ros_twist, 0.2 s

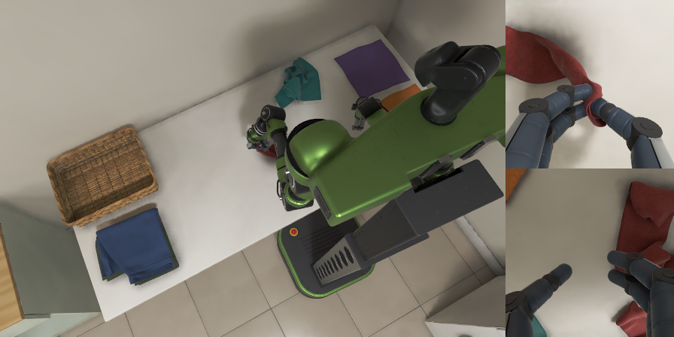R 394 -246 102, 0 0 -100, -86 51 0, 39, tips 0 -28 145, 12 27 147, -12 27 147. L 461 211 110, 0 -1 -100, 0 100 -1, 0, tips 0 5 144, 12 -6 146, -12 -5 147. Base. Camera -159 455 1560, 34 -12 -93, -40 -92 -3

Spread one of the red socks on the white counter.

right_twist: {linear: {x: 0.000, y: 0.000, z: 0.000}, angular: {x: 0.00, y: 0.00, z: 0.00}}
right_gripper: {position: 0.039}
right_thumb: {thumb_x: 0.000, thumb_y: 0.000, thumb_z: 0.000}
right_index: {index_x: 0.000, index_y: 0.000, index_z: 0.000}
right_middle: {middle_x: 0.000, middle_y: 0.000, middle_z: 0.000}
left_twist: {linear: {x: 0.000, y: 0.093, z: -0.085}, angular: {x: -0.06, y: 0.04, z: 0.00}}
left_gripper: {position: 0.000}
left_thumb: {thumb_x: 0.000, thumb_y: 0.000, thumb_z: 0.000}
left_index: {index_x: 0.000, index_y: 0.000, index_z: 0.000}
left_middle: {middle_x: 0.000, middle_y: 0.000, middle_z: 0.000}
cmd_vel: {linear: {x: 0.000, y: 0.000}, angular: {z: 0.00}}
